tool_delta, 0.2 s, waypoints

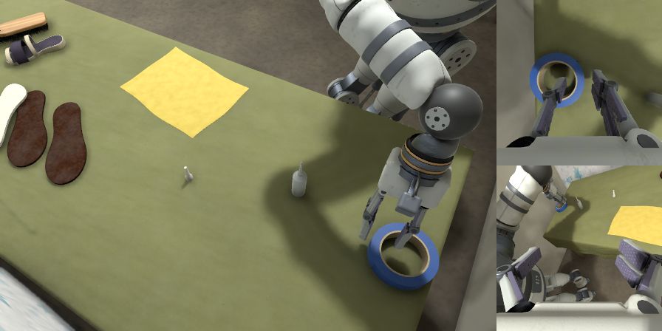R 35 319 847, 11 57 -82, -90 41 16, 120. L 191 555 226, -16 94 -29, -88 0 48, 45. Camera 618, -6 83 55, 100 7 0

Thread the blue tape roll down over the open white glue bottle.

L495501521
